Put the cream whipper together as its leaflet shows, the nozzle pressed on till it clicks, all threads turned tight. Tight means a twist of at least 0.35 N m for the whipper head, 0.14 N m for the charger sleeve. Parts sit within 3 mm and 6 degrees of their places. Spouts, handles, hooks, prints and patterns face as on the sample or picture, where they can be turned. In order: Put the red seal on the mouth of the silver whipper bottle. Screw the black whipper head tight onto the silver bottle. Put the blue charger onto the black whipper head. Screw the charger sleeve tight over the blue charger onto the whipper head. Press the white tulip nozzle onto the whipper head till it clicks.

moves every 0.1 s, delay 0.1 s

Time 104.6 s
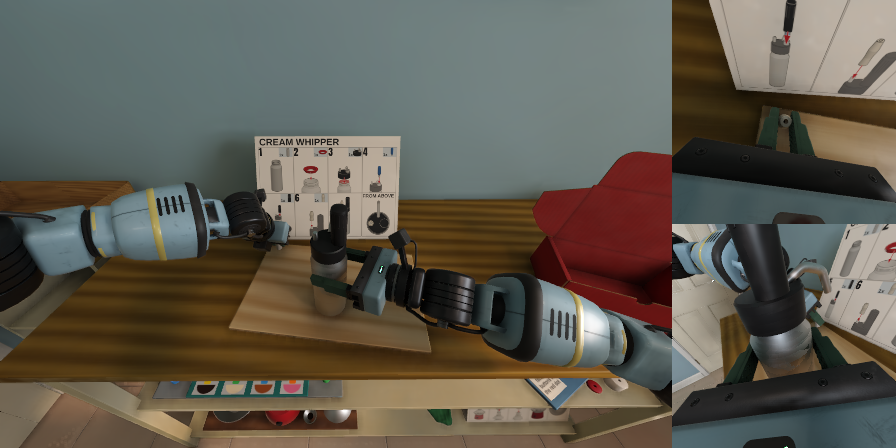C538 R493583321411515542543499591068e616578272 L460609368508584554599500486015e400545288 E500538

L504480491500505500500
L508473485500509500504
L513465477500514500500e487480491
L517461470500518500500e484478488
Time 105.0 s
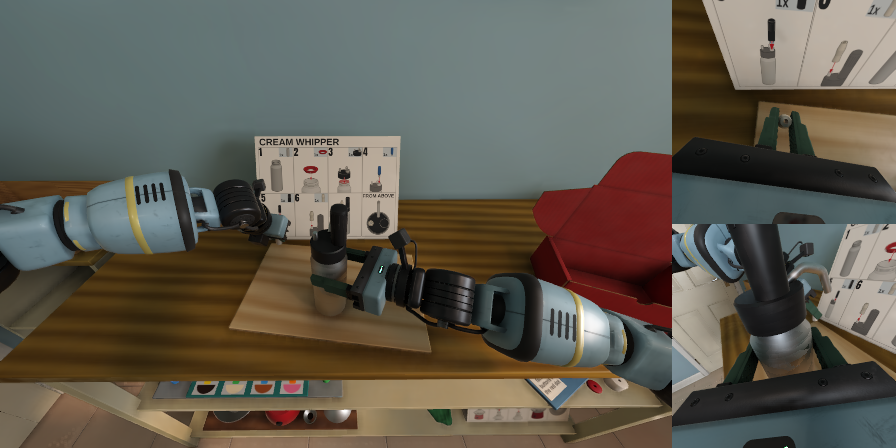C538 R493583321411515542542499591068e616577272 L463600363513584553597500476015e398541287 E500538

L519459465500521500500e484480487
L520460462499522500500e486483488
L521458462499523500500e489483490
L521459461499523500500e493483490
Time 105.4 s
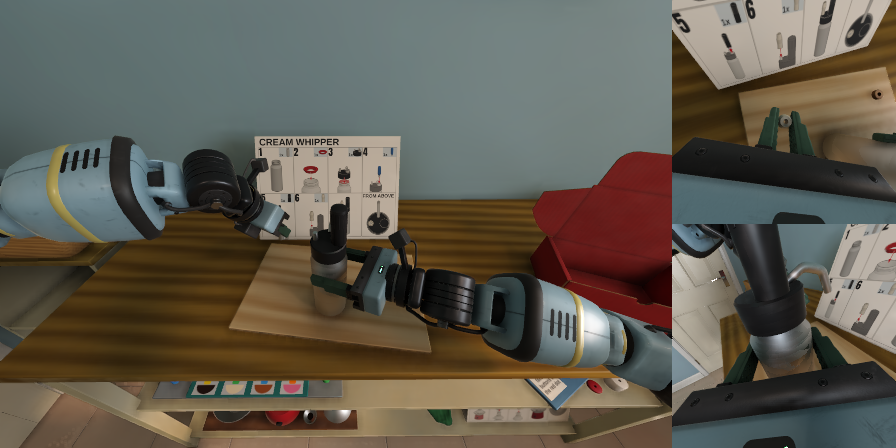C538 R493582321411515542542499591068e616578272 L471581347529584547584500446015e391532281 E500538

L521457461499522500500
L520460461499522500500
L521461464500521500500
L520466467500520500500
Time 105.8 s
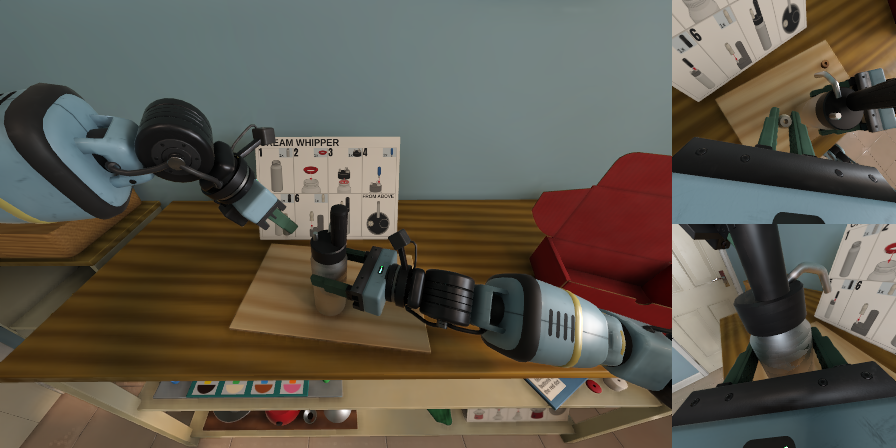C538 R493583321411515542543499590068e616578272 L480563330543584534562501421015e388526278 E500538

L518476474499517500500
L516485481499513500500
L512494490500508500500
L508500497500505500500
